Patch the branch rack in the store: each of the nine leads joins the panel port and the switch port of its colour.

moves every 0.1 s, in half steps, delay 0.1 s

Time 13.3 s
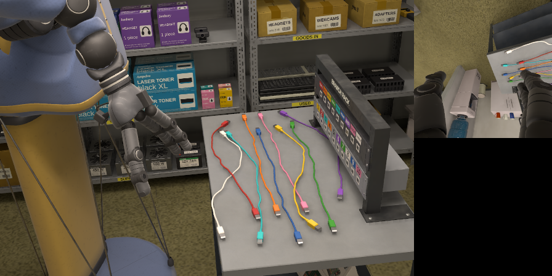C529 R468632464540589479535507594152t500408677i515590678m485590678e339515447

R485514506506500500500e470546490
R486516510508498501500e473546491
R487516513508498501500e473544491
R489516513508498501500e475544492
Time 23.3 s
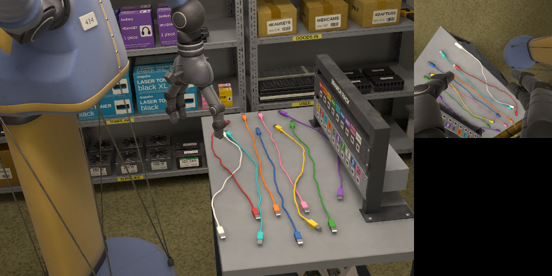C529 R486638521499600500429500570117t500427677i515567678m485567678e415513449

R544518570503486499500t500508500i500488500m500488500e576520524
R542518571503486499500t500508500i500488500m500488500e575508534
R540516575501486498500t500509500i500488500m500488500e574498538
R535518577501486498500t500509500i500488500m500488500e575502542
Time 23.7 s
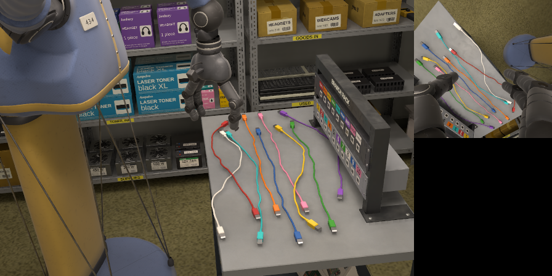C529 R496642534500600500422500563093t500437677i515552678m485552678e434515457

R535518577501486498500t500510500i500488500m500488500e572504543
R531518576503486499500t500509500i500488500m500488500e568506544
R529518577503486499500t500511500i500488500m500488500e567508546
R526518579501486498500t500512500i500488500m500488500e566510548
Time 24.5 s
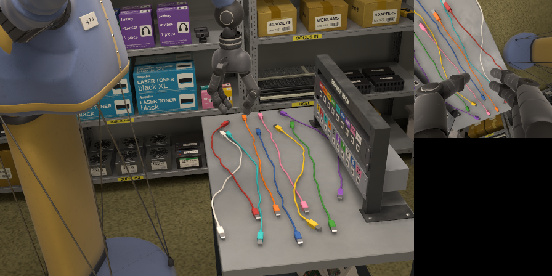C529 R510651566500600500411500546039t500463677i515524678m485524678e465514480

R514518583501486498500t500502499i500497499m500497499
R510520584501486498500t500509497i500491498m500491498
R510518584503486499500t500502500i500499500m500499500
R510518584502486501500t500509499i500496499m500496499e549516561
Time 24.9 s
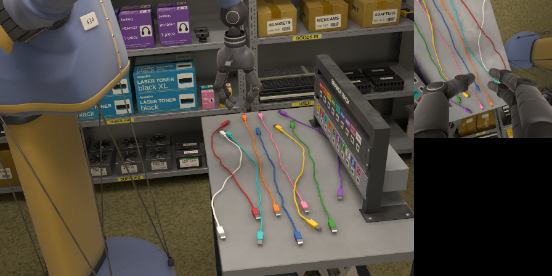C529 R513655583501600501407500536024t500473676i515520677m485520677e478517494

R508520583500486500500t500500501i500504501m500504501e549514567
R508522583501486498500t500500501e547518567
R508524583501486498500e545524561
R509526581503486499500e542526565
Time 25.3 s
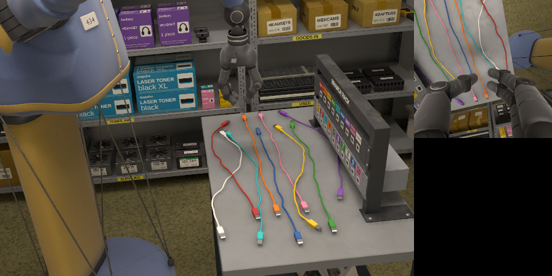C529 R516660600500600501404500527020t500477676i515520678m485520678e489519509

R509530581503486499500
R507534578501484498500
R508536577500486500500
R507540572500486500500e535534567
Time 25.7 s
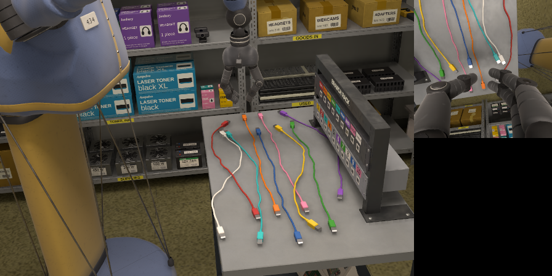C529 R518667616501600502401500516022t500476677i515521678m485521678e498525524

R506546570503486499500e531538559
R506550559503486499500e527540551
R504552546501486498500
R502546530501486498500
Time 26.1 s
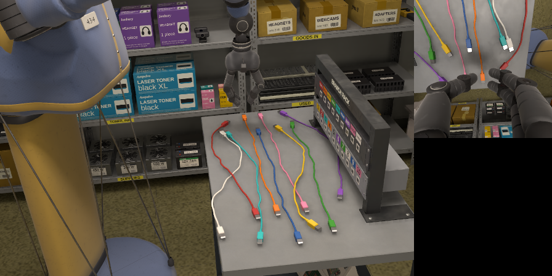C529 R520676630500600503400500506022t500476677i515521678m485521678e505532537

R500538519501488498500
R499526510
R498518506500496500500
R499510504
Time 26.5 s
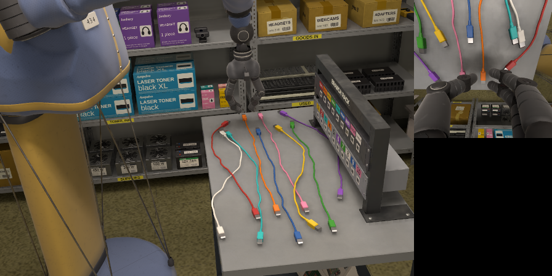C529 R521684634500600503400500498022t500476677i515521678m485521678e508538543

R499506504
hold
hold
hold
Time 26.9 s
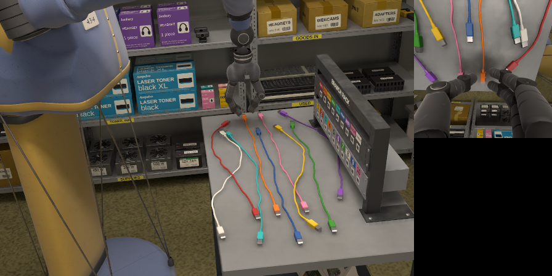C529 R521687635500600503400500497022t500476677i515521678m485521678e509540543

R500504500500498500500
R500510500
R500520500500496500500
R499526502501494498500
R497526501501494498500
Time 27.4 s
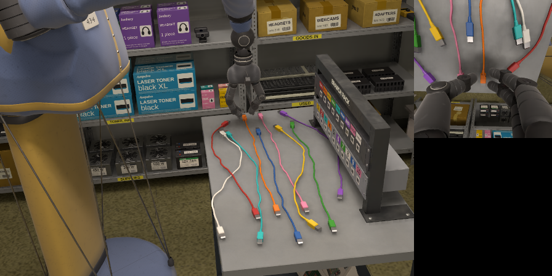C529 R521689634500600503400500496022t500476677i515521678m485521678e509541543

R497518501500496500500
R497510501
hold
R499500502
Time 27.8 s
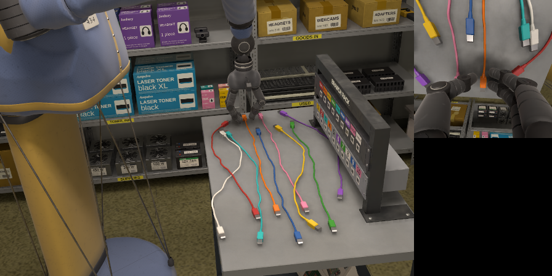C529 R521694634500600503400500492022t500476677i515521678m485521678e510545544

hold
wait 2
R497500501
R497502503
R499502504
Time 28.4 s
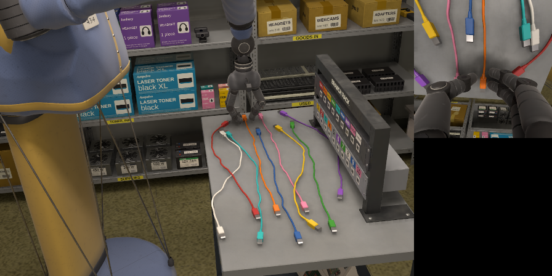C529 R521694634500600503400500492022t500476677i515521678m485521678e510545544

hold
R499500502
Ri500501500
Rt500504500i500497500m500496500
R499502502t500505500i500496500m500495500
R497506501t500505500m500495500e501502498
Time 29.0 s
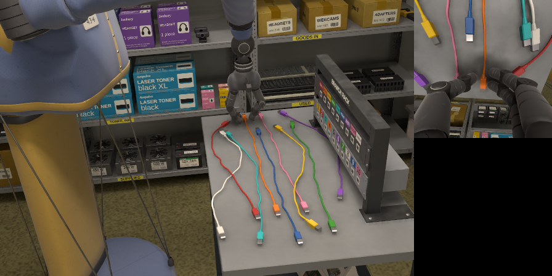C529 R521694634500600503400500492021t500477677i515521678m485521678e510545544

Rt500505500i500496500m500495500
Rt500505500i500496500m500495500
Rt500505500i500496500m500495500
Rt500501500i500496501m500500499
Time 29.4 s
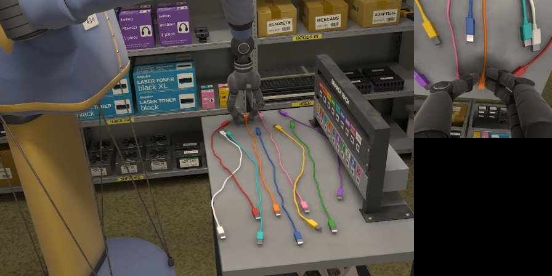C529 R521694634501600503400501492013t500481677i515517678m485515678e510544544

Ri500496500m500501499
Ri500495500
Ri500495500
Ri500495500
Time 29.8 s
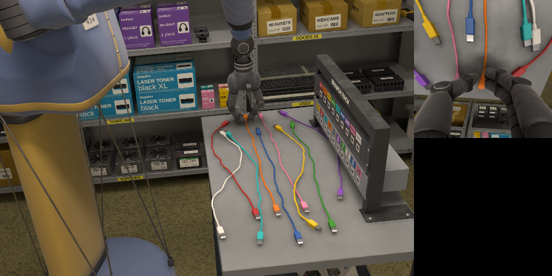C529 R521694634501600503400501492010t500481677i515512678m485515678e510544544

Ri500495500
Ri500494500
Ri500494500
Rt500503499i500499499
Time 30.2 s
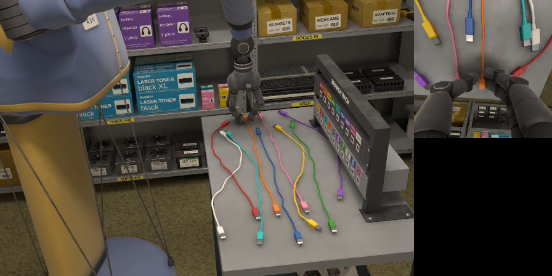C529 R521694634501600503400501492009t500480677i515508679m485516678e510544545

Rt500507498i500496498m500497499
Rt500511496i500493497m500493498
Rt500513495i500491496m500491497
hold
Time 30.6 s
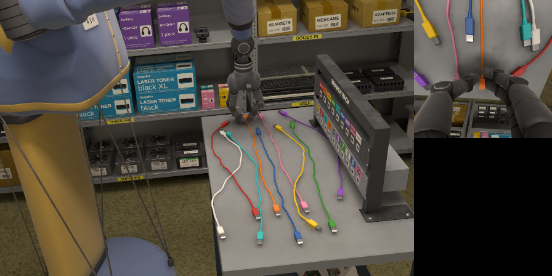C529 R521694634500600503400501492007t500482677i515508678m485515678e510544545

Rm500492497
hold
hold
R499496502
R499486502
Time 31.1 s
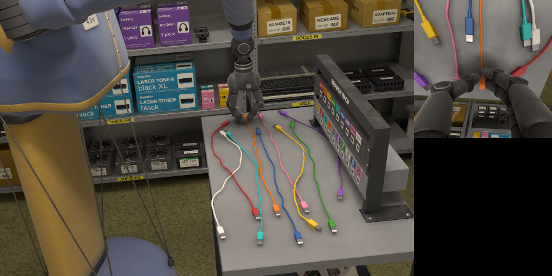C529 R521694634500600503400500492005t500483676i515507678m485515678e510545544

R501466496t500509497i500493498m500493498
R504448487t500507498i500494498m500494498
R515436469500506500500
R524432453499516502500e476456446
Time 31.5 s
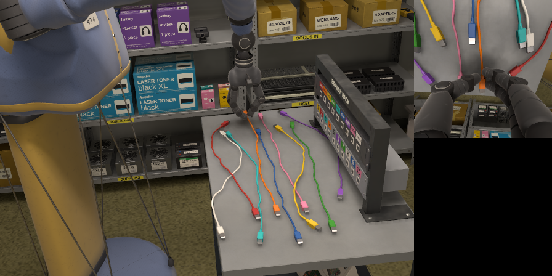C529 R522689633500600503400500492005t500484676i515507678m485516678e508540542

R534438437501530504500t500506498i500495498m500494498e473464436
R539448427500542506500t500505498m500495498
R541460421500548506500
R545464418500552506500
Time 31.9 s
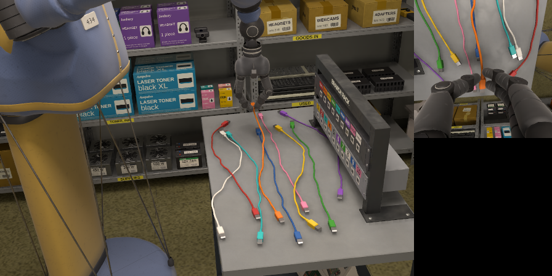C529 R528676620498600504401498512006t500483676i515507678m485516678e503532528

R545472418500552506500
R545478416500552506500e472506432
R545484416501552504500e472510434
R547488417503552505500e472516434
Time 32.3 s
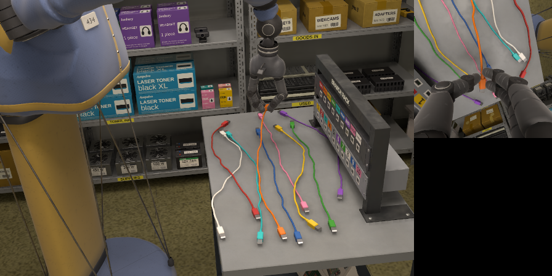C529 R537671602495600506412493548006t500483676i515507678m485516678e496533512

R548494415503552505500t500506498i500494498m500494498
R550498414503552505500t500505498i500495498
R553500419503552503500
R558504427503552503500t500506498i500494498
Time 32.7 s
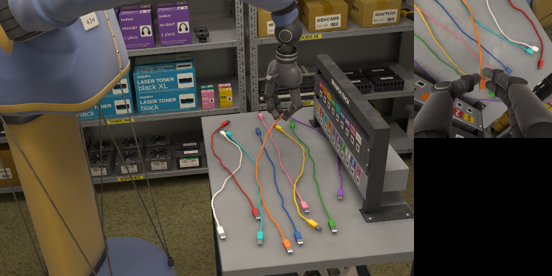C529 R548669584494599510437489576006t500483676i515507679m485516678e490536498

R563512450503552503500t500508497i500493497m500493497e494540473
R564522473504550501500t500509497m500492497e506546489
R551530492504546501500t500510496i500492496m500491497e509546497
R535532501504540499500t500511496i500491496m500490497e508546496
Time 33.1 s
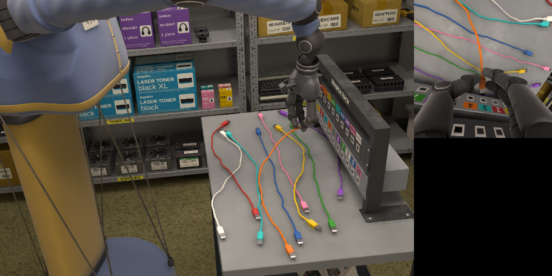C529 R561672572496599515469485594005t500484676i515507679m485516678e488544492

R520526504503530499500
R512518502501518498500m500490496
R505508504501508498500t500507497i500494497m500492497
R503502505
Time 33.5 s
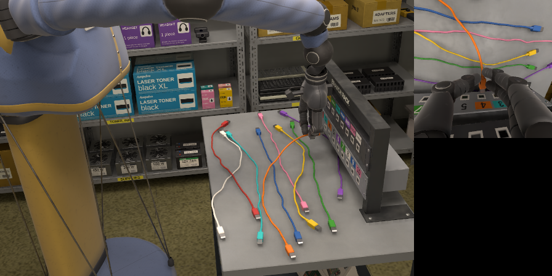C529 R566678571499598517491483598004t500485676i515507678m485517679e489551491

hold
hold
R497498503
hold
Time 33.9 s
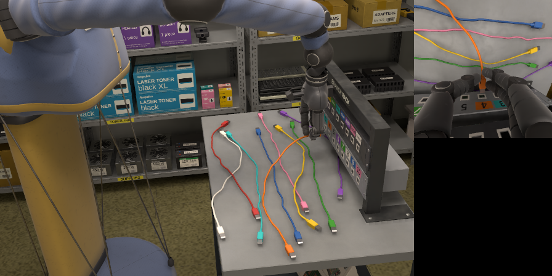C529 R567679572500598518492482598005t500484676i515507678m485517679e489552491

hold
hold
R503500503508504501500
R509502505514510503500
R510506501518512502500i500493497
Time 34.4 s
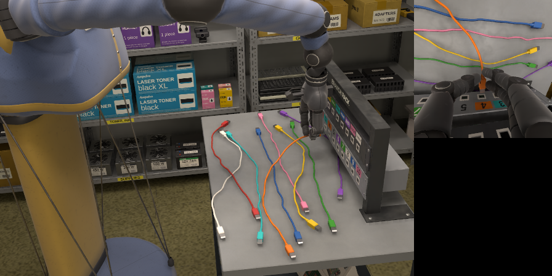C529 R567679572500598518492482598005t500484676i515506678m485517679e488553490

R509504503516512501500
R509500503511508499500
R507498504
R507498504
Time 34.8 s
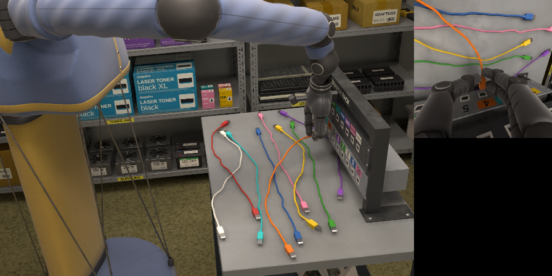C529 R569680573501595530501470595005t500484676i515506678m485517679e486558485

R507498504
R507496504498500499500
R506496502496500501500
R505498504494500500500t500506498i500496498m500493497
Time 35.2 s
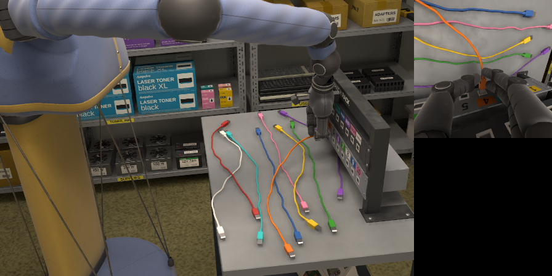C529 R571680573501595530501470595004t500484676i515505678m485517679e487559486

R507498504t500507498i500495498m500492497
Rt500508497i500494498m500491497
Rt500510496i500493497
Rt500511496m500490496
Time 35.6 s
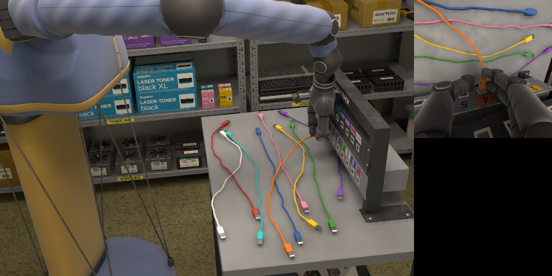C529 R572680573501596528501472596004t500484676i515505678m485516679e488558488

hold
Rt500512495i500491496m500488496
R504498501t500514494i500490495m500486495
R508498503t500515494i500489495
R512498502499500497500
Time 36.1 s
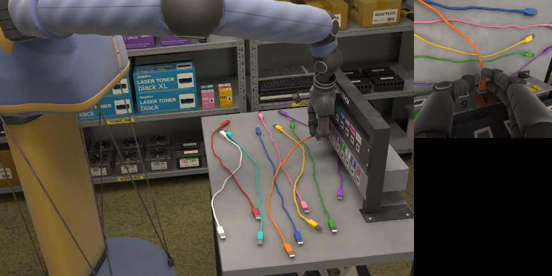C529 R572680573501596528501472596003t500485676i515505678m485516679e488558488

R516498503
R520498503
R524498504499502496500
R527500503
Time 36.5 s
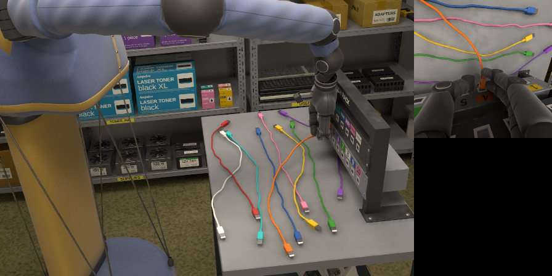C529 R573680573501596527500473596003t500485676i515505678m485516679e489558490

R527500503500502494500
R527500503
hold
R526500505
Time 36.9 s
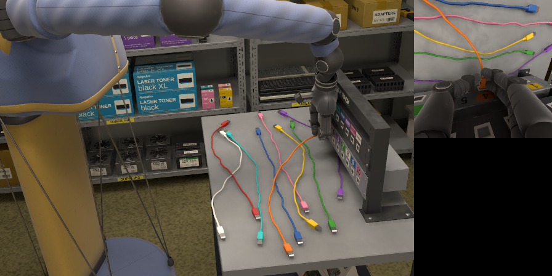C529 R574680573502596527500473596003t500485676i515504677m485516679e489559490

R524500504499502496500e504494508
R518500504e500498500
R509500503e497504495
R503500503e493502489
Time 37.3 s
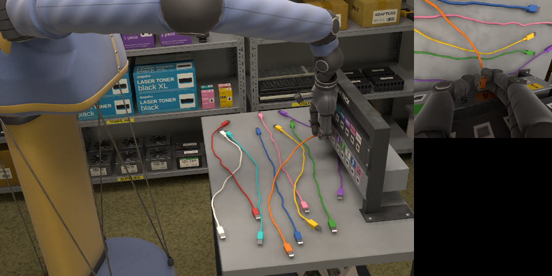C529 R574680573502596527499473596003t500485676i515504677m485516679e489557490

R499500504e494504492
R499500504
hold
hold
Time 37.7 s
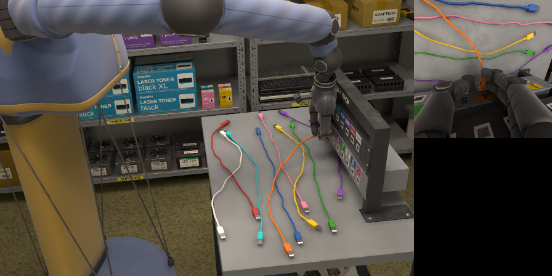C529 R573680573503596527500473596003t500485676i515504677m485516679e488557489

R497496503500500500500
hold
hold
Rt500516493m500486494
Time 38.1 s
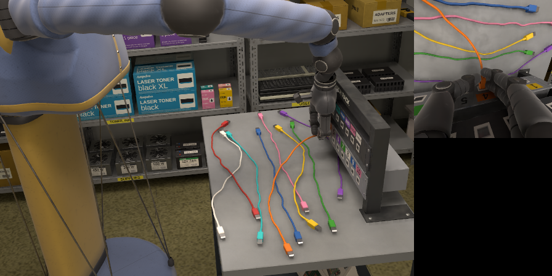C529 R573680573503596527500473596003t500484677i515504677m485516679e488557488

hold
Rt500512495i500494497m500489496
Rt500502498i500506500m500498498
Rt500494500i500515501m500505499
Rt500493500i500517501m500506499
Rt500493501i500514501m500506500
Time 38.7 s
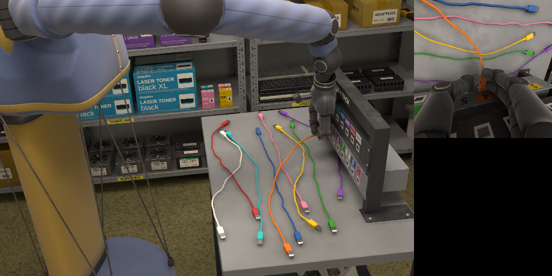C529 R573680573503596527500473596008t500483676i515509677m485517678e488557488

Rt500497500i500506500m500503500
hold
Rm500499500
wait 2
R499494502
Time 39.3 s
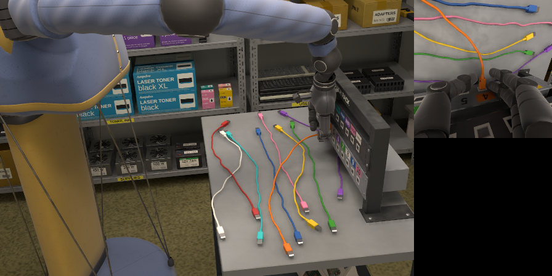C529 R573680573503596527500473596022t500477676i515522678m485522678e488557488

R499490502
R495478503
R487466502
R475454500498494499500
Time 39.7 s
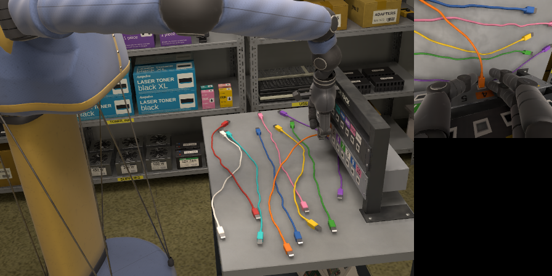C529 R573677573503596527500473596022t500477676i515522678m485522678e487556488

R462450500496484499500
R447460501494468498500
R435476499494452500500e494460504
R431488498492442499500e495452509
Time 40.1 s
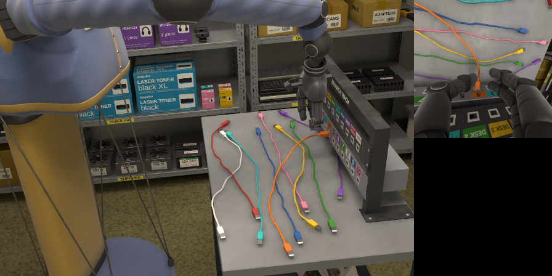C529 R564669572501597525484476596022t500477676i515522678m485522678e484549485

R429492497490438499500
R427496499491436497500
R427496499492436497500
R427500499493438496500
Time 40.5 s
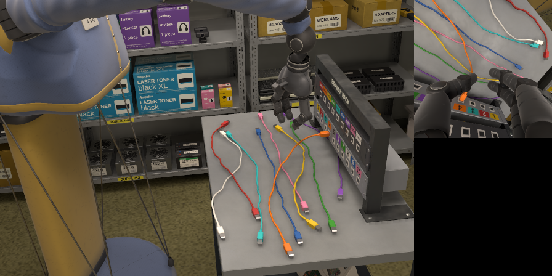C529 R549668571493598517443482580022t500477676i515522678m485521678e482539486

R429502497491438495500e496464511
R429510497494436494500e496468511
R430516500494436494500
R435530499496438492500
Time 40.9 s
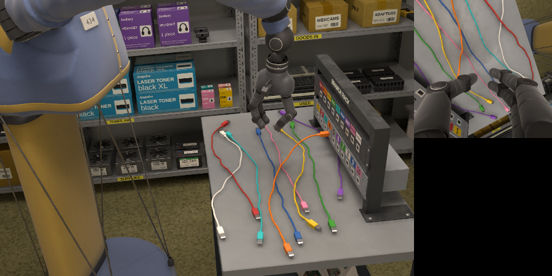C529 R534670570492599509413488547022t500477676i515522678m485521678e481532488

R443540500496438492500
R456550500498436493500e509510505
R468550502499436491500
R481544500499442491500e507536492
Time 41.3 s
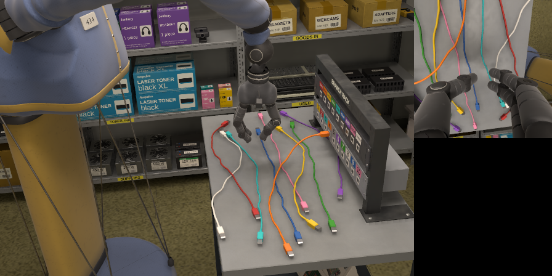C529 R524679570495600504400495504022t500477676i515522678m485521678e481531489

R489536501501450492500e503550480
R494526500502464494500e501538485
R497518503501476496500e502518494
R497510503501488498500e503514499
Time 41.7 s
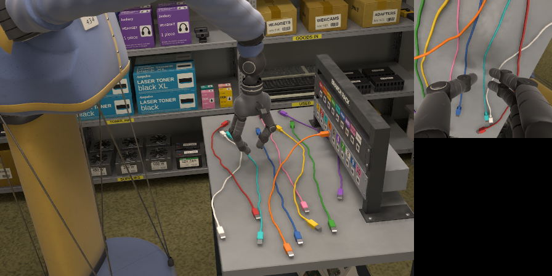C529 R522686569499600503404500472022t500477676i515522678m485521678e482538487

R499502504e501508498
Re499510496
hold
R497498501
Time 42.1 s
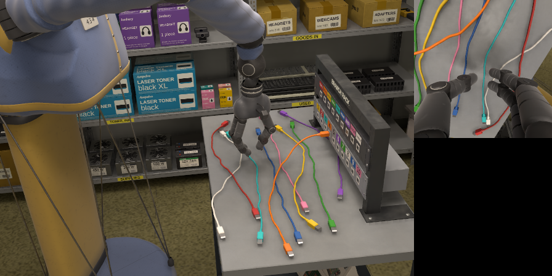C529 R522687570499600503405500469022t500477676i515522678m485521678e483539487

hold
hold
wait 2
R502504501498496499500
R503510499498494499500
